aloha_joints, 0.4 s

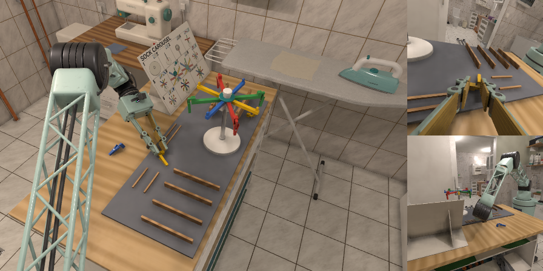R joints -19 65 69 -29 104 146, 761 84 882, -57 -69 -45, -81 56 17, 27. Torso joints 60. Base. Camera 70 -247 1726, 68 15 -72, 24 -97 3
[-0.329, 1.126, 1.209, -0.500, 1.811, 2.551, 0.15, 0.060, 0.000, 0.000, 0.000]

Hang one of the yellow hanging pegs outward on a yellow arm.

[-0.323, 1.078, 1.238, -0.501, 1.809, 2.504, 0.00, 0.060, 0.000, 0.000, 0.000]
